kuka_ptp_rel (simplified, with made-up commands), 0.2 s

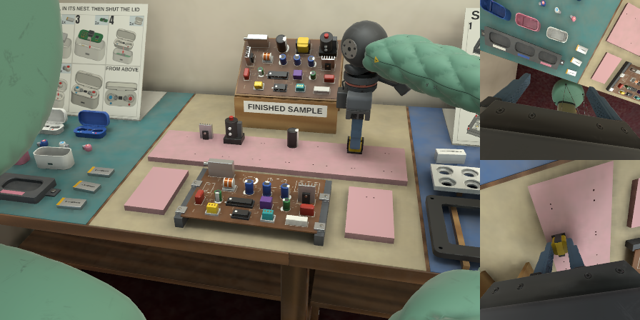R joints 89 51 -86 93 -91 93 -40, 843 -335 863, 0 0 -100, -99 13 0, 26. L joints 92 54 -64 111 102 -115 60, 680 292 1086, 0 0 -100, 0 -100 0, 110. Torso joints 503. Camera -57 -213 1350, 85 12 -52, 12 -99 -4

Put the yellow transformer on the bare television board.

R: PTP_REL {A1 0.44, A2 -0.04, A3 0.30, A4 0.09, A5 0.31, A6 0.62, A7 0.14}
R: GRIP(0.8)
